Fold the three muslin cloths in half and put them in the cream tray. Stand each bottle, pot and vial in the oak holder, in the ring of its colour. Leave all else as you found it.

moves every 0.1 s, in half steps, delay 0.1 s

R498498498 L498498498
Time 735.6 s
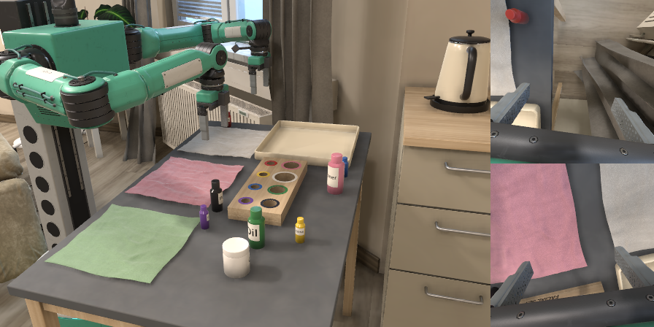C524 R470611553499600500541500591110e406567487 L506610662500600500541500591110e454567738

E490507
E465523
E433544
E408560
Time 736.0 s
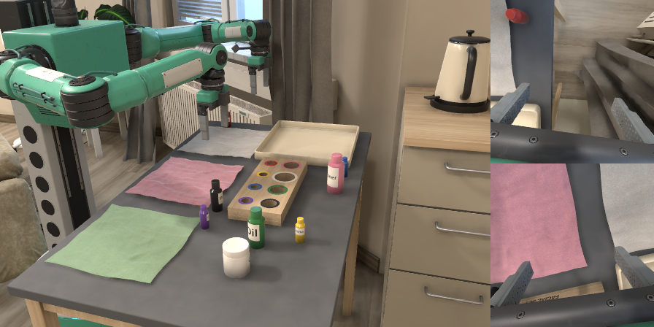C524 R470611553499600500541500591110e406567487 L506610662500600500541500591110e454567738

E401564
E417553
hold
hold
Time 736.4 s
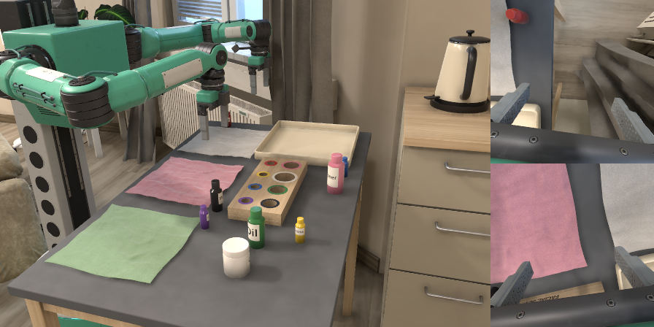C524 R470611553499600500541500591110e406567487 L506610662500600500541500591110e454567738

hold
hold
hold
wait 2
R497498503500502500500 L496496498500502500500
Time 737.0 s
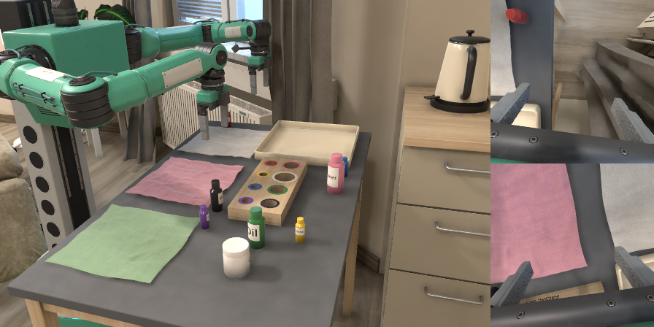C524 R470611553499600500541500591110e406567487 L506610662500600500540500591110e454567738

R497498503500506500497 L495498497500506500497
R497498505500510500500 L491498492500510500500
R498498510500514500496 L488498489500514500493
R497498515502520499500 L486498486500520500500
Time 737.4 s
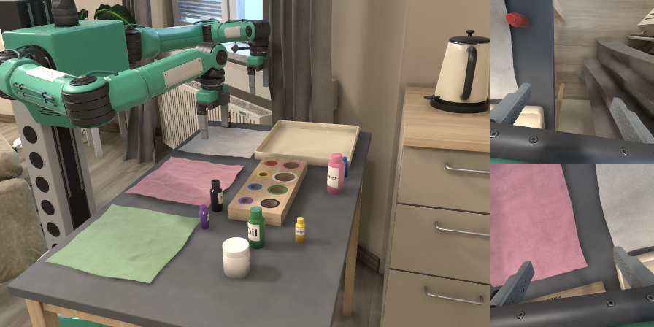C524 R470611554499600500546500589103e407567487 L505610661500600500545500589103e455567738

R497498518502524499495 L485498481500524500495
R495500522500530500500 L481498477500530500500
R496500527500534500495 L477498475500536500495
R496498527500536500500 L476500473500538500500
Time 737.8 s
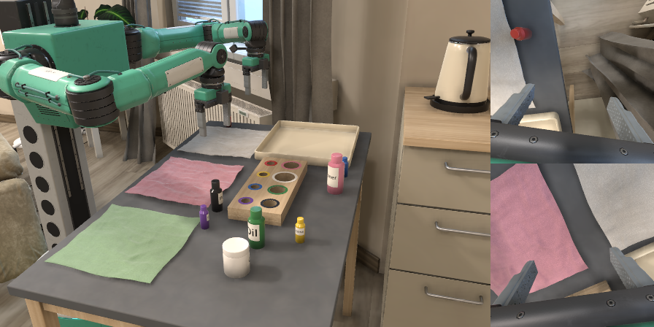C524 R470611558499600500562500578093e408568489 L502610657500600500562500579093e456567737

R496498527500536500495 L476500473500536500495
R496498527500538500500 L476500473500536500500
R494498528499538498495 L476498473499536498494
R496498527500536497500 L476498473499538498500
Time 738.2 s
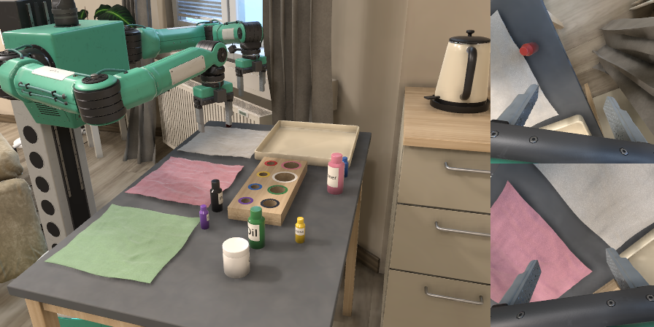C524 R470611564499600500581501558083e411568492 L498610652500600500581500559082e458568735

R494498528502536499494 L476498473500538500495
R494498528500536500500 L477500472500536500500e515494483
R496498527500536500495 L477500472500536500495e515496480
R497498528500536500500 L477498475500536500500
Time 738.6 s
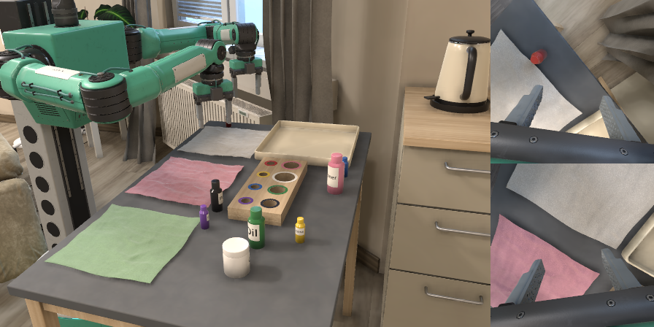C524 R469611570500600500594500535072e414568496 L493611646500600500594500535072e460568732

R496498527502538499495 L476498473500536500495
R496500527502536499500 L476500473500536500500
R496498527500536500495 L476500473500538500495
R496498527500536500500 L477498475500538500500
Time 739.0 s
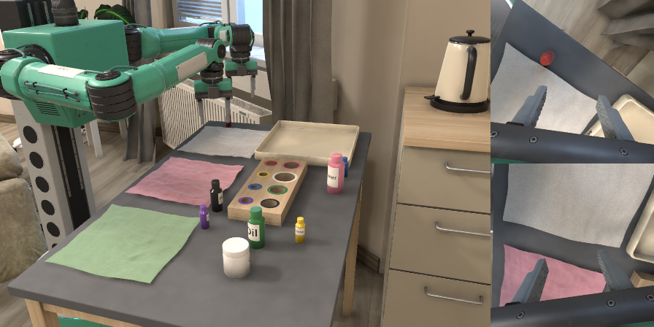C524 R469611576500600500600500508062e416568499 L489611640500600500600500508062e463568729

R496498527500536500496 L477498475500536500496
R496498524502532499500 L480498475500532500500
R495498519502528499500 L482500478500526500500
R495498517500522500500 L483500483500522500500
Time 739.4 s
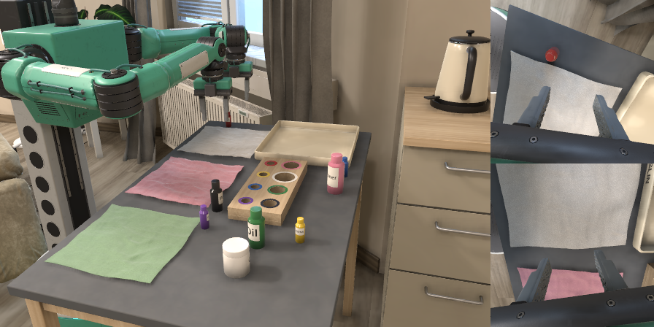C524 R468611582500600500599500483058e419568503 L485611635500600500598500483058e465569725

R496498514500516500497 L487498487500518500497
R496498508500512500500 L491498492499512498500
R498498504500508500500 L493498495499506498500
hold
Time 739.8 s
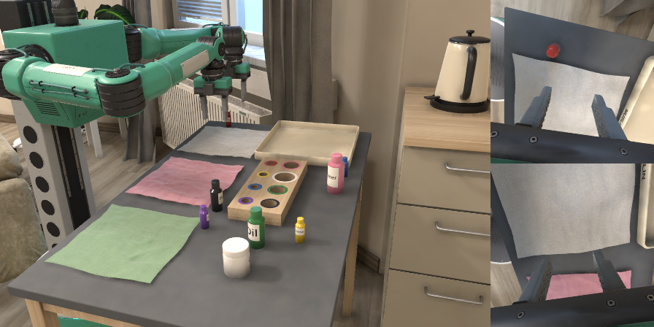C524 R468611584500600500596500471055e420568506 L483611633500600500596500471055e466569723

hold
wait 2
R496498498
R493498498 L496496498
hold
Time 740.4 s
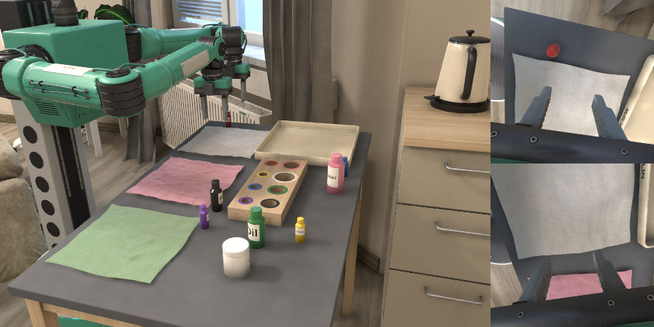C524 R468611584500600500596500471055e420568506 L483611633500600500596500471055e466569723

L496496498
hold
hold
R497502497 L497502497
R496508495 L497508497e504498492
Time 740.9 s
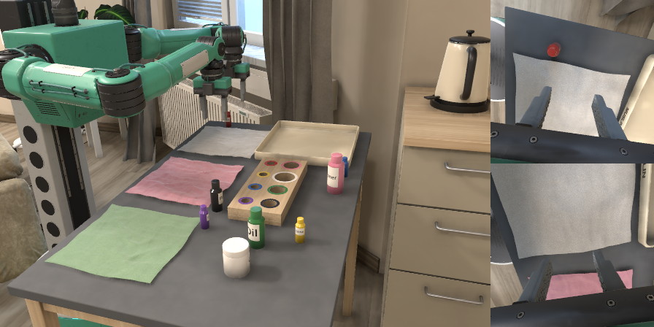C524 R468611584500600500596500471055e420568506 L483611633500600500596499471055e467569723

R494518492 L498518494501502502500e503500497
R491526489500502500500 L498526494
R490530488 L498532494500502500500
R490536490502502499500 L498538494502502499500
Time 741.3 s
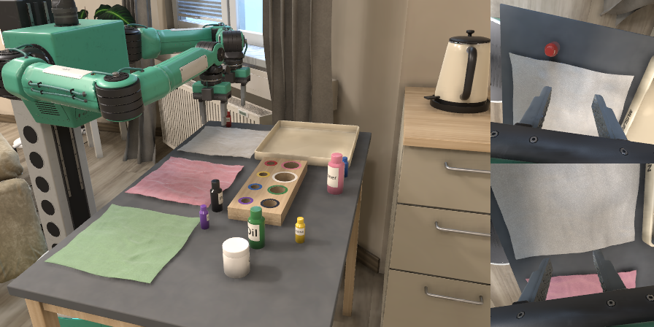C524 R467616582500600500595500470055e419570504 L483616632500600500595500470055e467569723

R492536493502502499500 L498536494502504499500
R495538494 L496536495
R496538495500502500500 L497536497
R496536498 L497536500
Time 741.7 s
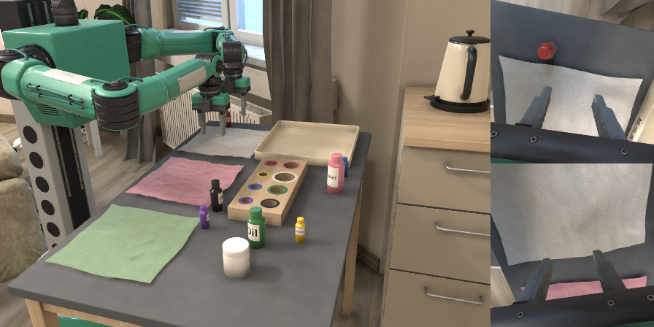C524 R466624581500600500595500469055e417574502 L483624631500600501595500468055e467573722

R497534500 L497534500
R497532500 L497530500
R497522500 L499522498
R497512500 L497514500
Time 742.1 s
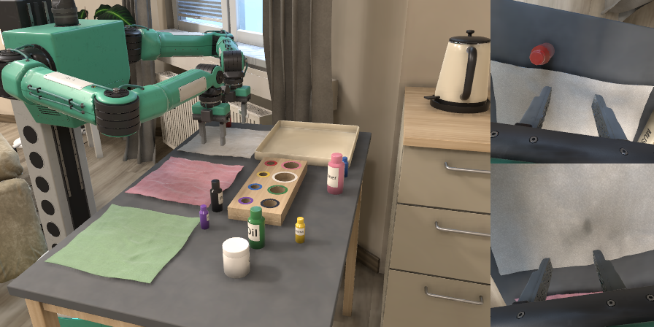C524 R466632581500600500595500468055e417579502 L483631631500600501595500468055e467576722

R497504500
hold
hold
R499500498 L499498498
R499502498 L499502498
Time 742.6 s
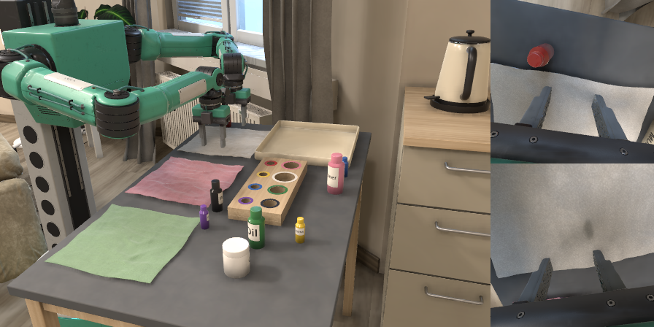C524 R466633581500600500595500468055e417579502 L483633631500600501595500468055e467577722

R497504500 L497504500
R497504500 L497504500
R497504500 L497502500
R497504500 L499502498
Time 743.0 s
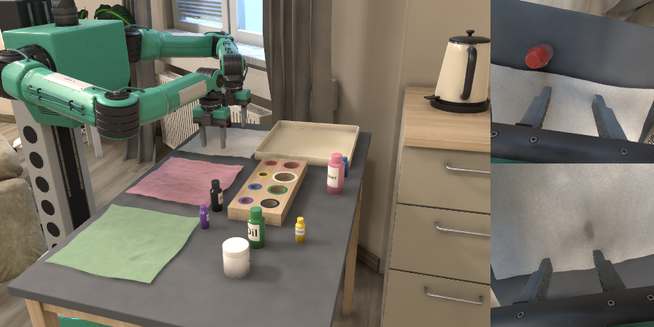C524 R466634581500600500595500468055e417580502 L483634631500600501595500468055e467577722

R497506500 L497504500
R497504500 L497504500
R499504498 L497504500
R499504498 L497504500
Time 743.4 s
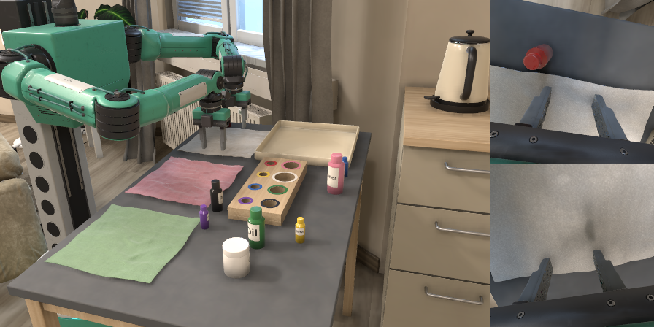C524 R466635581500600500595500468055e416581502 L483635631500600501595500468055e467578722

R496504498 L497504500
R496504498 L499504498
R497504500 L499504498
R499504498 L497504500
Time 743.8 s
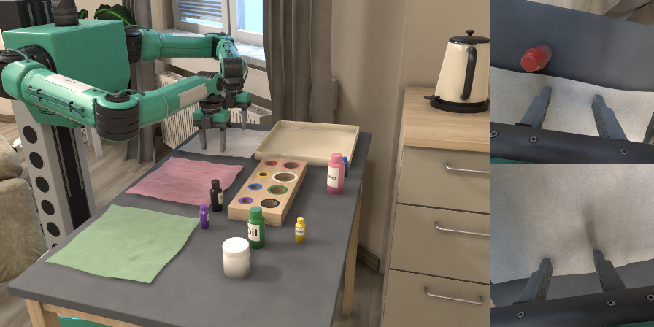C524 R466637581500600500595500468055e416581502 L483636631500600501595500468055e467578722

R499504498 L497502500
R497504500 L497502500
R497504500 L499504498
R497504500 L499504498
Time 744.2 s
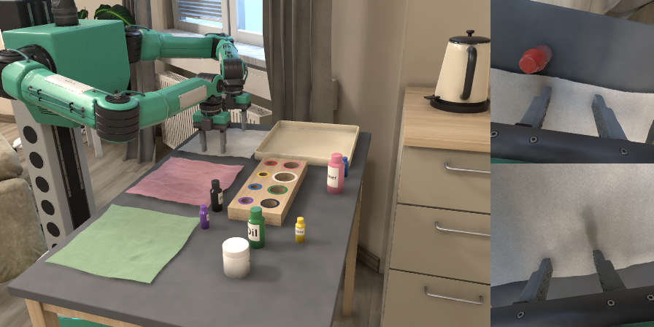C524 R466638581500600500595500468055e416582502 L483638631500600501595500468055e467579722

L499502498
R497500500
L497498500
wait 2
R499500498
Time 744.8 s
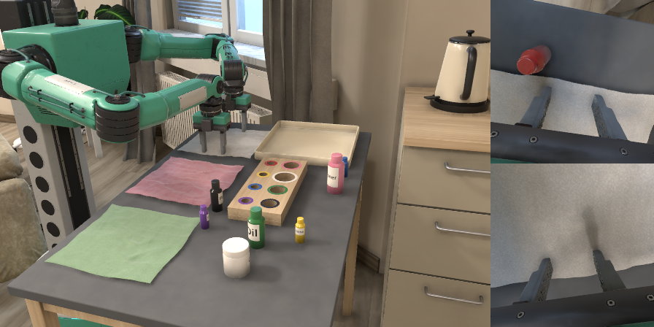C524 R466638581500600500595500468055e416582502 L483638631500600501595500468055e467579722

R499502498 L497502500
R497502500 L497504500
R497504500 L499504498
L499504498
L499504498
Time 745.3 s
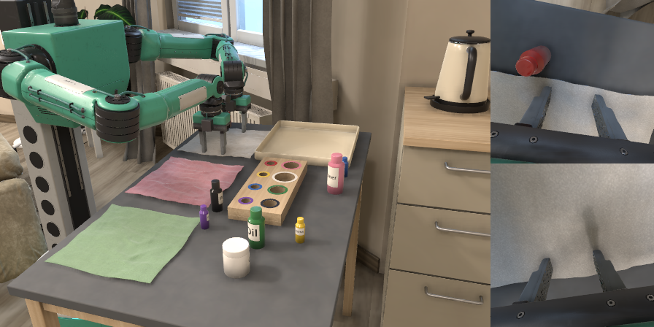C524 R466639581500600500595500468055e416582502 L483639631500600501595500468055e466579722

hold
hold
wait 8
R497506500500500500495 L499504498498500501495
R497504500
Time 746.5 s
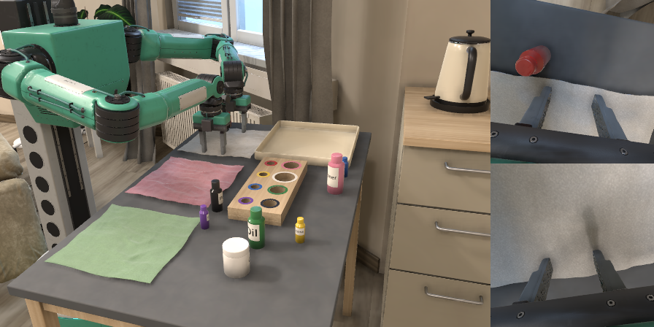C524 R466639581500600500595500468055e416583503 L483639631500600501595500468055e467579722

R499504498 L497502500
hold
R499504498502500499494 L497504500500500500495
hold
hold
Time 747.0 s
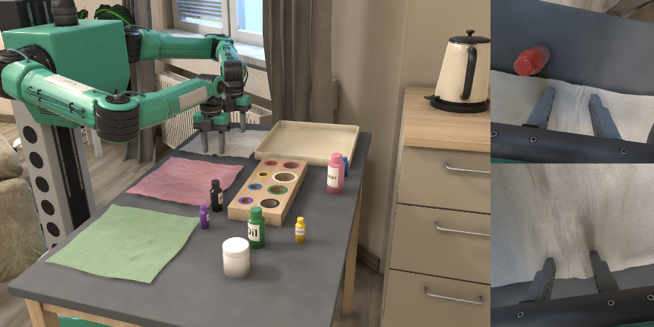C524 R466639581500600500595500468045e416583503 L483639631500600500595500468046e466579722

R499504498499500498500
R499504498499500498495 L497504500501500502494
hold
R499504498500500500497
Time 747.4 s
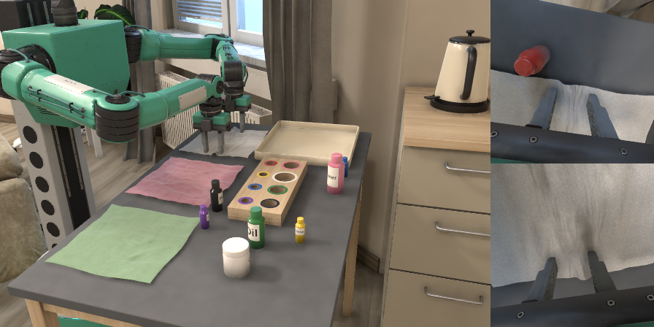C524 R466639581500600500595500468041e416583503 L483639631500600500595500468040e466579722

hold
R499504498500500500496 L497504500500500500495
R499506498
hold
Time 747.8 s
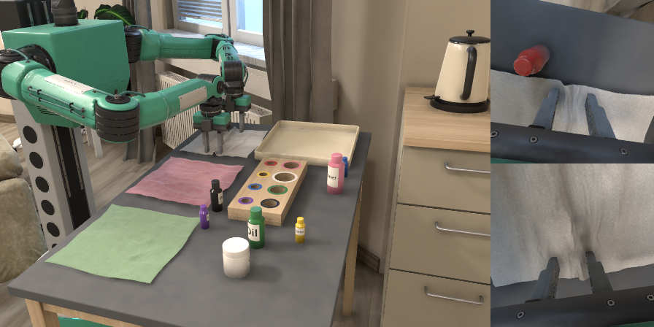C524 R466639581499600500595500468035e416582503 L483639631500600500595500468036e466579722

R499504498
R499504498502500499494 L496506501501500502494
hold
L497504500
hold
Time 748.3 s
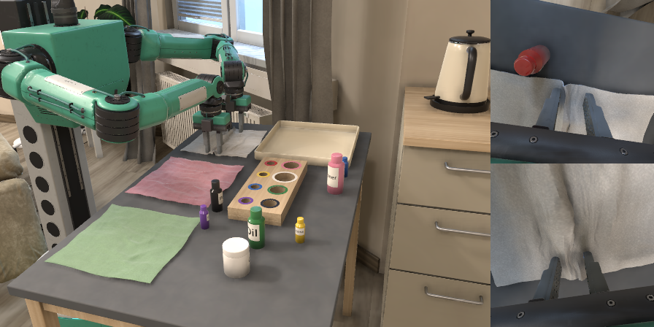C524 R466639581500600501595500468030e416583502 L483639631500600501595500468031e467579722

R499506498499500498495 L496504501500500500494
hold
R499504498
R499504498500500500497
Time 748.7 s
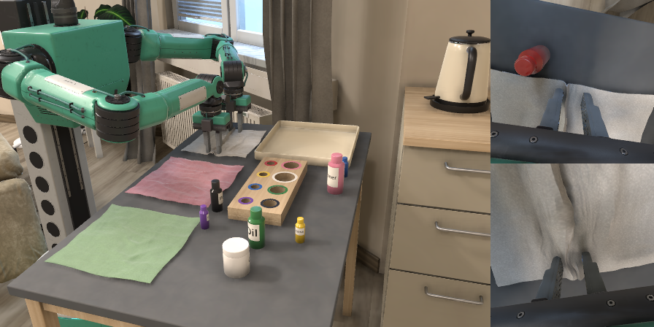C524 R466639581500600500595500468026e416582503 L483639631501600500595500468025e466579722

R499504498500500500494 L497504500501500502495
hold
hold
hold
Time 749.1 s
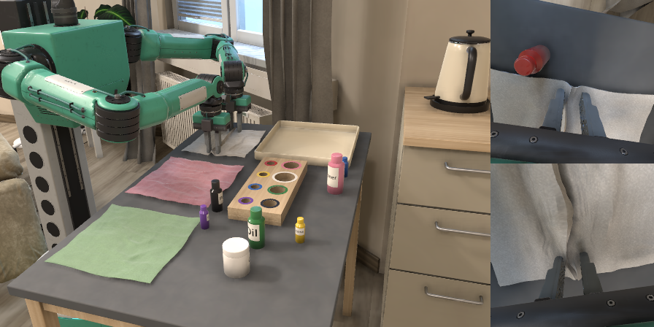C524 R466639581500600500595500468021e416582503 L483639631500600501595500468021e467579721

R499504498502500499494 L497504500500500500494
hold
L496506501
hold
R499506498500500500492 L496504501501502502492
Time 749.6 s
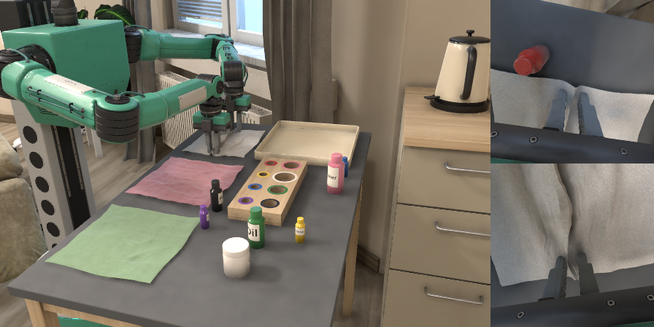C524 R466639581500600501595500468015e416583502 L483639631501600500595500468016e466579722

hold
L496506501501500502500
R499504498
L496504501501500502495
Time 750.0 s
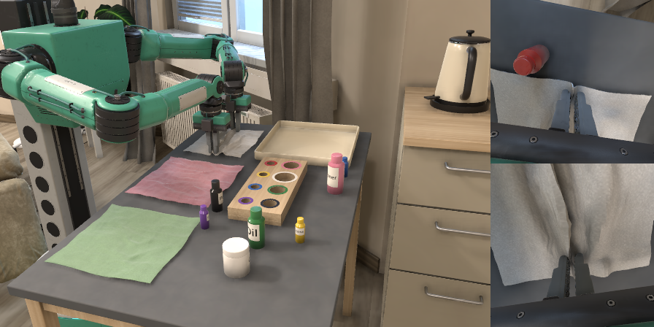C524 R466639581500600501595500468008e416583503 L483639631500600500595500468007e466579722

hold
hold
hold
L496506501
hold
L496504501
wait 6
L496506501
hold
L496504501
hold
R499506498
hold
R499504498
L496506501
hold
hold
L496504501
hold
hold
hold
hold
hold
L496506501
hold
L496504501
R499506498
hold
R499504498
hold
L496506501
hold
L496504501
hold
hold
hold
hold
hold
L496506501
hold
L496504501
R499506498
hold
R499504498
L496506501
hold
hold
L496504501
hold
hold
R499502498 L496502501
R499500498 L496498501
R499494498 L496492501
